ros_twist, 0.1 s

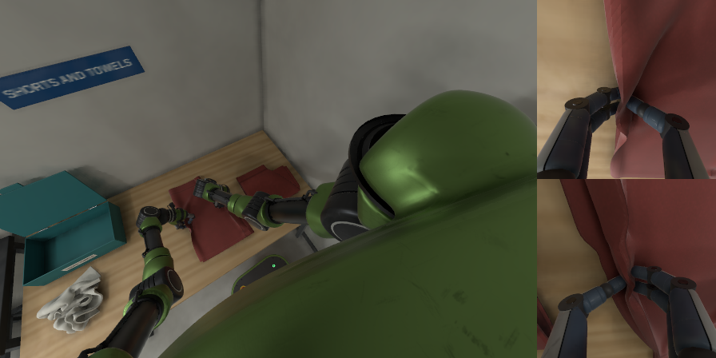R 549 -56 17, 0 9 -100, 2 100 9, 6, tips 0 -9 138, 12 14 142, -12 14 142. L 556 156 18, 0 -5 -100, -6 -100 5, 0, tips 0 7 141, 12 -9 144, -12 -10 145. Base. Head -35 60. Camera 89 -37 959, 41 -29 -87, -57 -82 0

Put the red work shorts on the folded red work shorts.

right_twist: {linear: {x: 0.004, y: 0.004, z: 0.008}, angular: {x: 0.00, y: 0.00, z: 0.00}}
right_gripper: {position: 0.000}
right_thumb: {thumb_x: 0.000, thumb_y: -0.036, thumb_z: 0.032}
right_index: {index_x: 0.000, index_y: 0.016, index_z: 0.014}
right_middle: {middle_x: 0.000, middle_y: 0.016, middle_z: 0.023}
left_twist: {linear: {x: 0.000, y: 0.000, z: 0.000}, angular: {x: 0.00, y: 0.00, z: 0.00}}
left_gripper: {position: 0.000}
left_thumb: {thumb_x: 0.000, thumb_y: 0.000, thumb_z: 0.000}
left_index: {index_x: 0.000, index_y: 0.000, index_z: 0.000}
left_middle: {middle_x: 0.000, middle_y: 0.000, middle_z: 0.000}
cmd_vel: {linear: {x: 0.000, y: 0.000}, angular: {z: 0.00}}
head: {pan: 0.00, tilt: 0.00}
